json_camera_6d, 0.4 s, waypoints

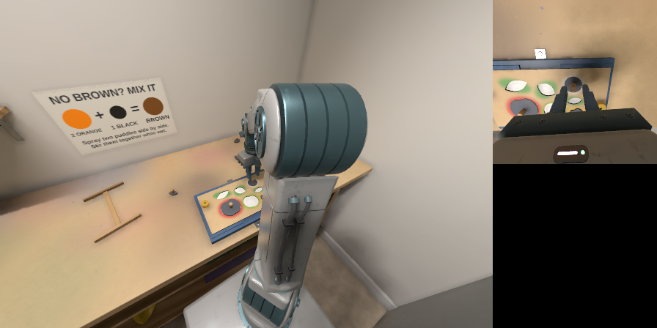R 27 42 669, 1 76 65, 84 -36 41, 29. Base. Head -31 40. Camera 533, 0 -76 -65
{"arm": {"position": [0.027, 0.042, 0.669], "rotation": [-0.541, -0.546, 0.640, 0.841, -0.357, 0.406], "gripper": 0.029}, "base": [0.000, 0.000, 0.000], "head": [-0.548, 0.707]}

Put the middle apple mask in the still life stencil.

{"arm": {"position": [0.037, -0.006, 0.706], "rotation": [-0.962, -0.170, 0.214, 0.272, -0.691, 0.670], "gripper": 0.029}, "base": [0.000, 0.000, 0.000], "head": [-0.547, 0.707]}
